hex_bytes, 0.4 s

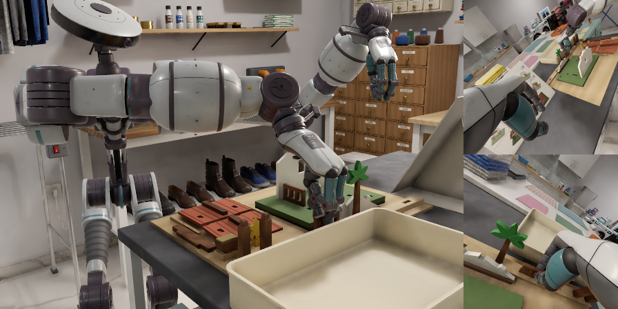R 168 330 821, 1 100 -3, 50 -3 -87, 0, tips 21 46 152, 25 69 155, 9 53 89. L 435 159 1340, -1 100 0, -11 0 99, 25, tips 21 -35 154, 30 -80 155, 6 -80 155. Camera 396, -1 24 97, 100 3 0

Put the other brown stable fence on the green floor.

7F780C6E17FF8017C8FFF8008008008017EB7FC8008007CE800800800800800800CAD800800800800800800800800800
